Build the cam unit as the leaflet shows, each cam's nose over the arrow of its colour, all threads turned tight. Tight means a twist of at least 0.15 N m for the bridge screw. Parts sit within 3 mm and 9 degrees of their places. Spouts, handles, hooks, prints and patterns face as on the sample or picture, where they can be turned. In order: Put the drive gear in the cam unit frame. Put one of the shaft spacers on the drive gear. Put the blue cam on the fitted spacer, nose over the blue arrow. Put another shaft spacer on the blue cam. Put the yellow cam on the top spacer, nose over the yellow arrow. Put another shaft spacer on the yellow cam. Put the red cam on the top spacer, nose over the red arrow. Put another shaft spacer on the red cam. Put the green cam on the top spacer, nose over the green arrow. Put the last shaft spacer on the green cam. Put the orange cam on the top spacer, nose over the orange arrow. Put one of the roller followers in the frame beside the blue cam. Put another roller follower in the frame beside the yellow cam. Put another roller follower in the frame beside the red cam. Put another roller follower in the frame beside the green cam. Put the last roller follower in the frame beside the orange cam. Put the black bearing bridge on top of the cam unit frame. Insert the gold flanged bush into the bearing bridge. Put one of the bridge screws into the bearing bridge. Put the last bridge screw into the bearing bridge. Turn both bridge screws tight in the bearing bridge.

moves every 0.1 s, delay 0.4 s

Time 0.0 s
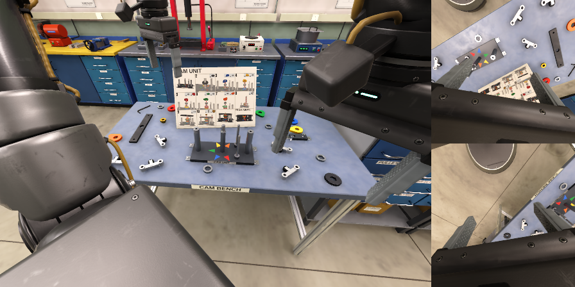C542 R535547282500600500428500569110e571474225 L463545374500600500427500569110e429479319 E544542

hold
R500498500 L500498500
R500494500e500494500 L500493500e500494500
R500487500e500487500 L500487499e499487500
R500481499e501480500 L500481499e499480500
R500476499e499477499 L500476499e502477499
R500472499e498476498 L500472500e504475498
R500474500e498477499 L500474500e503476499
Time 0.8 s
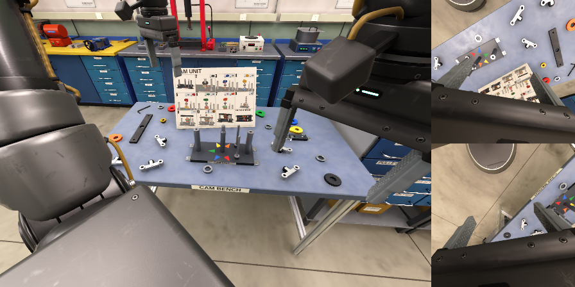C542 R535547282500600500428500569110e571475224 L463545374500600500428500569110e430479319 E544542

R500478500e500478500 L500478500e500478500
R500478500e500477500 L500477500e500478500
R500477500e500477499 L500477500e500478500
R500477500e500478499 L500477500e500478500
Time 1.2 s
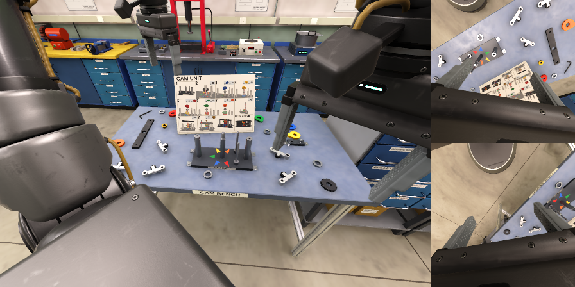C542 R535545282500600500428500569110e571475224 L463543374500600500428500569110e430479318 E544542

R501479500e501478501 L500479499e499479501
R501479499e500478500 L500479499e500478500
R500479500e500478500 L501479500e500478500
R500478500e500478500 L500478500e500478500
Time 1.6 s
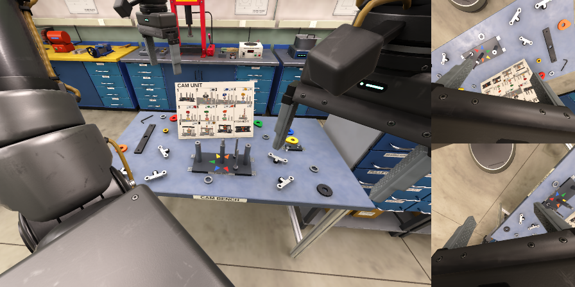C542 R535545282500600500428500569110e570474224 L463543373500600500427500569110e431479318 E544542

R500479500e501479501 L500479500e499479501
R500478500e501479500 L500478500e500478500
R500479499e500479500 L500479500e500478500
R500482499e502479502 L500481500e497480501
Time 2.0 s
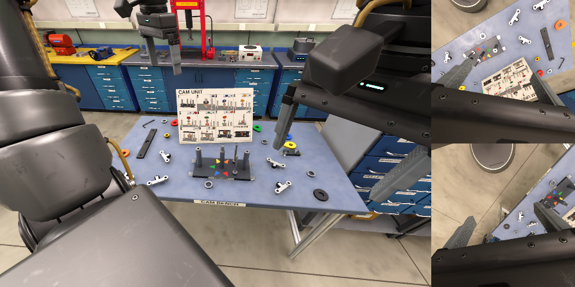C542 R535546282500600500428500569110e570474224 L463543373500600500428500569110e431479318 E544542

R500488500e504484503 L500488499e495485503
hold
R500499500
hold
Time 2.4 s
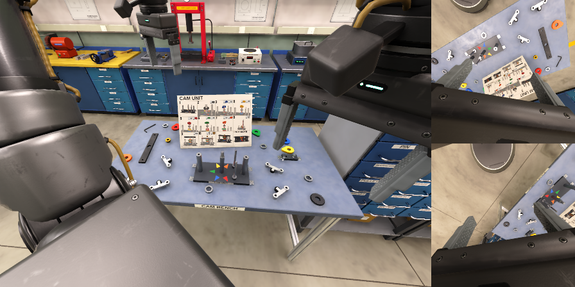C542 R535546282500600500428500569110e570474224 L463544374500600500428500569110e431479318 E544542

hold
hold
hold
B500500502
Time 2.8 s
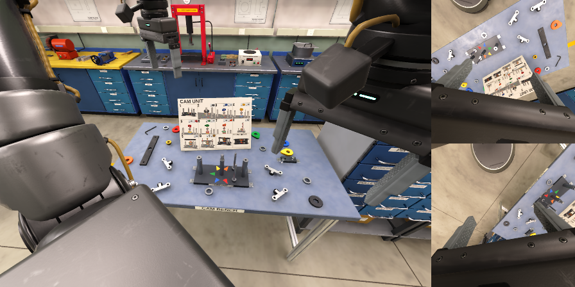C542 R535548282500600500428500569110e571474225 L463545373500600500428500569110e429479319 E544542

B501500510
B502500521
B503500534
L498500500 B504500544
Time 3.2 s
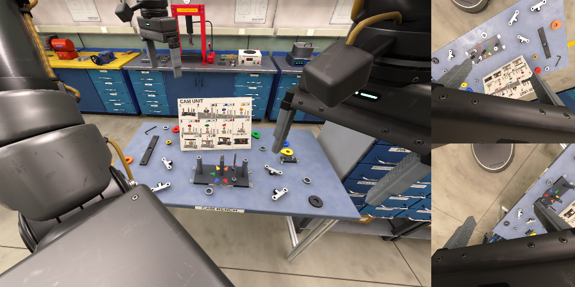C542 R535547282500600500428500569110e571474225 L463545373500600500428500569110e429479319 E544542

R498499501 L497500500 B505500554
B506500561
B506500568
B507500574
